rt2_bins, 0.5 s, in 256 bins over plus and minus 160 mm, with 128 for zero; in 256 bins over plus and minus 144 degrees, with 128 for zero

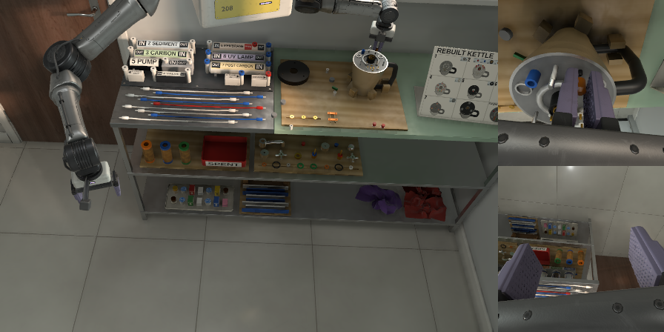R 491 -539 365, 0 0 -100, 0 -100 0, 94. L -88 632 211, 0 0 -100, 52 86 0, 11. Base. Camera 1278 -337 1456, -57 17 -80, 26 97 2

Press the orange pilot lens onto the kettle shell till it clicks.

0 128 128 128 128 128 128 0 128 129 124 128 128 128 236 128 128 128
